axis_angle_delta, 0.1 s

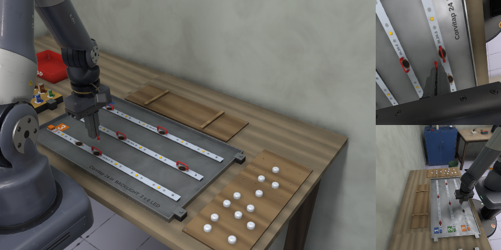R 344 111 56, 1 0 -100, -100 1 -1, 2. Base. Camera -195 -599 640, 67 50 -55, 60 -80 1

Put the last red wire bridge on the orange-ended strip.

position: -1.1 4.0 -0.7; rotation: 0.89 0.44 0.08 0.5; gripper: 0.0
base: 0.0 0.0 0.0
